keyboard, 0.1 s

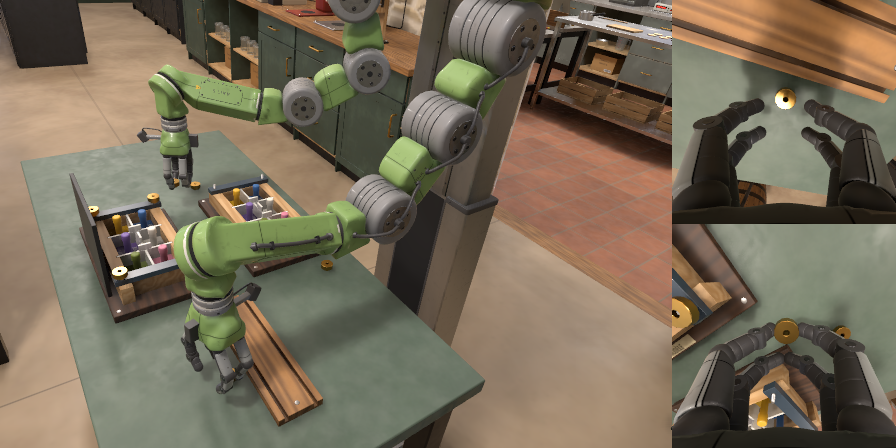R -351 623 1086, 0 100 0, -7 0 100, 19, tips 19 -15 147, 18 21 147, -18 7 143, -18 -7 143. L -140 655 526, 0 100 0, 75 0 -66, 44, tips 19 30 147, 18 -30 147, -18 -30 146, -18 30 147. Base. Camera 697, 5 55 83, 100 -9 0

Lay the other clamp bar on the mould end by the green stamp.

R> x15 index 0 1 0 L> f1 x1
